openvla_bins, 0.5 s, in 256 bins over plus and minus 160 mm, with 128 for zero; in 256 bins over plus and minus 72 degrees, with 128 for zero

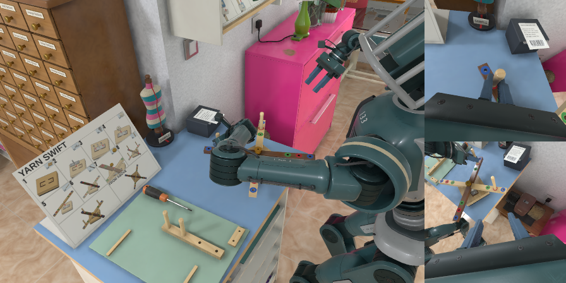R 385 -217 1275, -58 72 39, -24 -61 76, 55. L 23 8 1258, -40 21 89, 77 -44 46, 12. Base. Camera 909, -6 -77 -64

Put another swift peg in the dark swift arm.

128 128 128 128 128 128 127 129 130 129 128 128 128 0 128 128 128
